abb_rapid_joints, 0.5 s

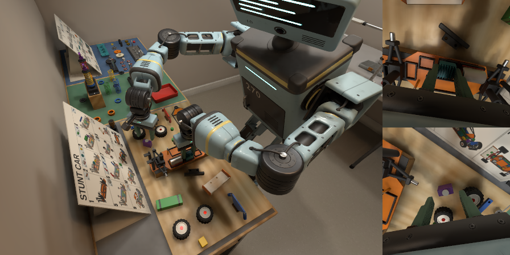R joints 120 21 -108 73 -81 77 6, 594 -139 81, 0 -1 -100, 70 -72 1, 54. L joints 113 17 -97 96 88 -82 -11, 471 27 76, 0 0 -100, 100 0 0, 33. Torso joints 424. Base. Camera 709 437 742, -35 -59 -73, -88 47 4
T_ROB_R: MoveAbsJ [119.9,21.5,-107.7,73.2,-81.0,76.7,5.9], vmax, fine, tool0;
T_ROB_R: g_MoveTo 53.9;
T_ROB_L: MoveAbsJ [113.4,17.0,-97.3,96.3,87.6,-82.3,-10.5], vmax, fine, tool0;
T_ROB_L: g_MoveTo 32.7;
Set_torso [424.1];
Set_base [0.0,0.0,0.0];

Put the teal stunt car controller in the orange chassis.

T_ROB_L: MoveAbsJ [112.7,17.0,-97.6,96.0,87.2,-82.0,-10.7], vmax, fine, tool0;
T_ROB_L: g_MoveTo 0.4;
Set_base [0.1,0.0,0.0];
